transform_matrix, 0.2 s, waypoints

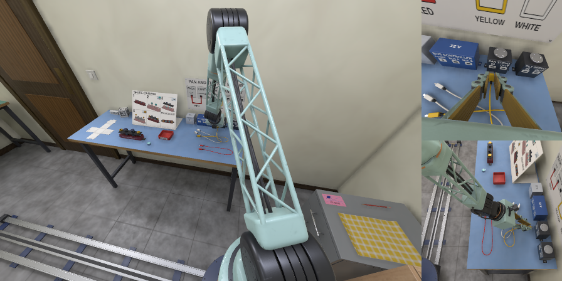R 888 -443 66, 50 -48 -72, -70 -71 0, 16. Base. Camera 51 164 789, 64 -41 -65, -54 -84 0
matrix: 0.515 -0.700 0.495 0.888 -0.507 -0.714 -0.482 -0.443 0.691 -0.003 -0.723 0.066; gripper: 0.016
base: 0.000 0.000 0.000

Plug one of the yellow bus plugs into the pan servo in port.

matrix: 0.514 -0.703 0.491 0.891 -0.507 -0.711 -0.487 -0.445 0.692 0.001 -0.722 0.066; gripper: 0.009
